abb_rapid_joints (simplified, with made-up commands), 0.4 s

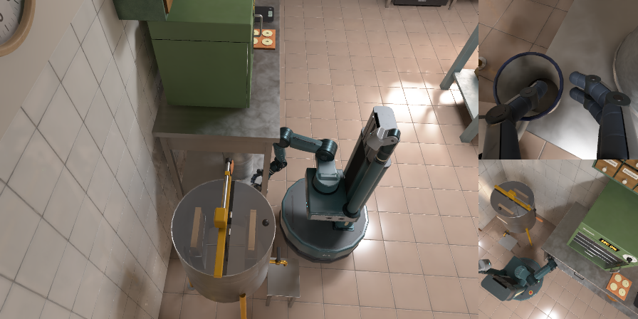R joints 89 -70 82 107 140 55 -98, 436 -142 280, 66 33 -67, 44 -90 -1, 23, tips 0 -19 122, 10 18 123, -10 18 123. Torso joints 246. Camera 443 975 2132, 5 -57 -82, -100 -7 -1
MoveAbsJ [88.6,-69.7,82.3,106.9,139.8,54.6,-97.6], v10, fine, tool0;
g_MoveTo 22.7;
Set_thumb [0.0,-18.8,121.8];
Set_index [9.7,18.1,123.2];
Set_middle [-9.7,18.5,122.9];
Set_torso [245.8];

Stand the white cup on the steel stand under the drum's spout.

MoveAbsJ [86.7,-68.4,87.0,101.9,140.3,54.3,-97.3], v60, fine, tool0;
g_MoveTo 9.7;
Set_thumb [0.0,-12.2,122.6];
Set_index [9.7,9.9,123.3];
Set_middle [-9.7,11.1,123.0];
